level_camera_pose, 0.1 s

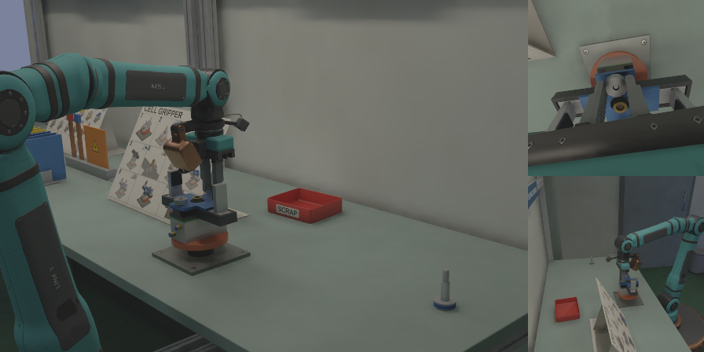R -132 431 1504, 0 100 0, 70 0 -71, 27. Camera 584, -1 26 96, 100 4 0
R467608626500600500570500429027

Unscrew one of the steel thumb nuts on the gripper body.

R467608626500600500570500429037
